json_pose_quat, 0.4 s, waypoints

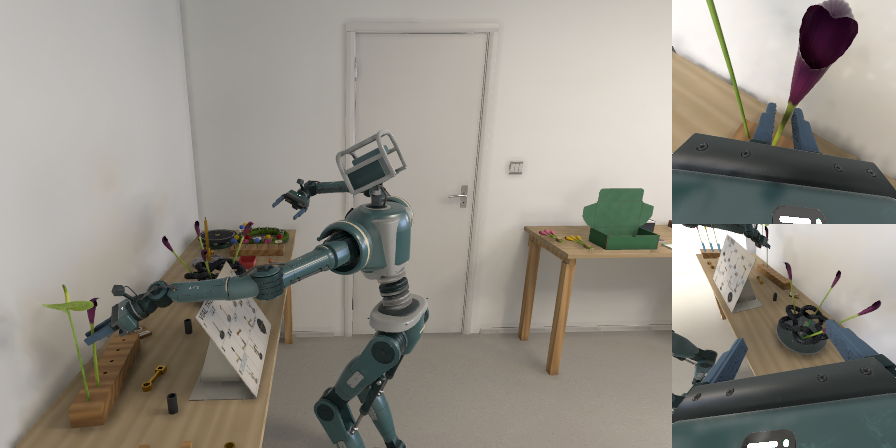R 562 -183 329, 11 93 -34, 93 3 37, 110. L 504 824 210, 55 71 -44, 79 -61 1, 23. Base. Camera -589 1452 837, 46 -85 -28, -88 -48 0
{"right": {"position": [0.562, -0.183, 0.329], "rotation": [0.288, -0.489, -0.658, -0.496], "gripper": 0.110}, "left": {"position": [0.504, 0.824, 0.210], "rotation": [0.229, -0.759, -0.380, -0.477], "gripper": 0.023}, "base": [0.000, 0.000, 0.000]}

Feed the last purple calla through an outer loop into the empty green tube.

{"left": {"position": [0.503, 0.824, 0.210], "rotation": [0.233, -0.759, -0.377, -0.477], "gripper": 0.007}}
